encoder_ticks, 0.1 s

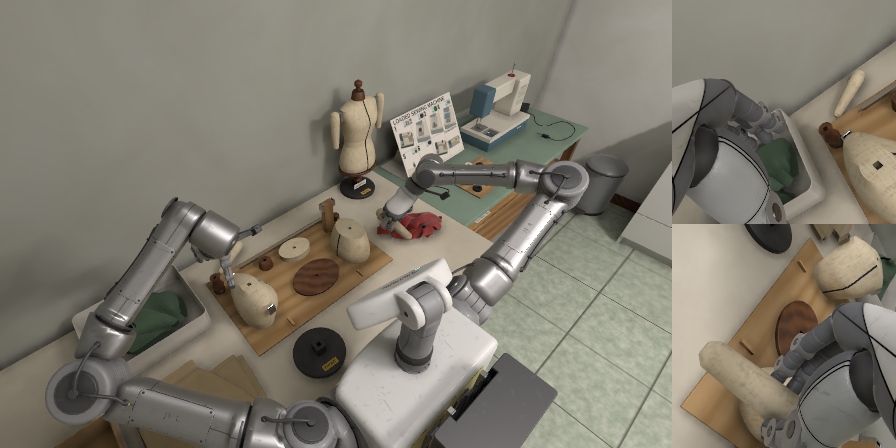R joints 35 117 -29 129 132 -52 -70, 458 -412 192, 32 -16 -93, 4 99 -15, 27, tips 15 30 134, 26 72 137, 7 74 137, -11 43 72. L joints 92 63 -45 109 -100 102 -117, 541 150 338, 0 0 -100, -100 0 0, 104, tips 9 10 133, 25 -112 135, 6 -113 135, -11 -113 131. Torso joints 607. Base. Camera -129 322 1063, 56 -46 -69, -66 -75 -3
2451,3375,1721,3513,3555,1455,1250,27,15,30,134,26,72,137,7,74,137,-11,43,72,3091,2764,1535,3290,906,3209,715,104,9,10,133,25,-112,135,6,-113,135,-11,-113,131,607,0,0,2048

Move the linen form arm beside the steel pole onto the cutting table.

2428,3431,1635,3549,3604,1528,1127,12,19,48,129,24,63,134,6,67,135,-11,43,71,3091,2764,1534,3290,905,3209,714,104,9,10,133,25,-112,135,6,-113,135,-11,-113,131,607,0,0,2048
